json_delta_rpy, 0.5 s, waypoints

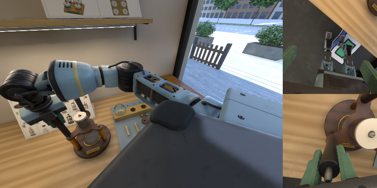R 538 -42 274, 17 -2 -99, -12 -99 0, 24. L 329 159 468, 0 0 -100, 0 -100 0, 110. Base. Head -50 38. Camera 95 -66 635, 51 -60 -62, -77 -64 0

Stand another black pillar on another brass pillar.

{"right": {"position": {"x": 0.1, "y": 0.1, "z": -12.3}, "grip": 0.14}, "left": {"position": {"x": -0.1, "y": 0.0, "z": 0.0}}, "head": {"pan": 0.0, "tilt": -0.1}}
